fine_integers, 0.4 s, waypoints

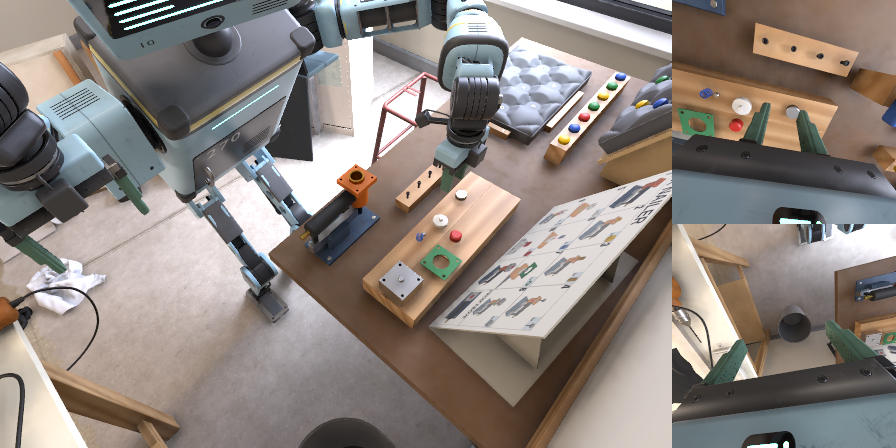R 340 -344 363, 0 0 -100, 0 100 0, 110. L 533 230 108, -1 -1 -100, 0 100 -1, 38. Base. Camera 787 -312 768, -45 37 -82, 71 69 -8
34014,-34371,36297,19,31393,1,11000,53261,22962,10795,8,-31309,100,3789,0,0,0

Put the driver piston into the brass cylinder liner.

34016,-34386,36267,21,31399,1,11000,54980,24856,8047,11,-31370,69,3789,-11,12,0
